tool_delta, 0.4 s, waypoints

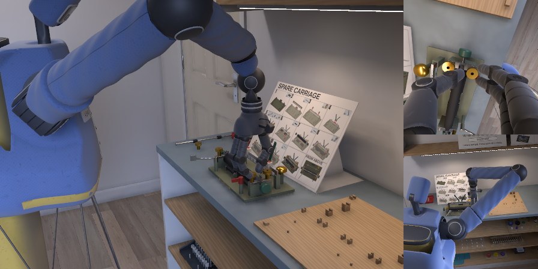R 126 498 1226, 0 100 1, -85 0 -52, 24, tips 0 -24 177, 15 23 178, -15 23 178. Base. Camera 597, -1 30 95, 100 5 0

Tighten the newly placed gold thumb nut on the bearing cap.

R498501500500500410499t500501500i500500500m500500500 B500500500
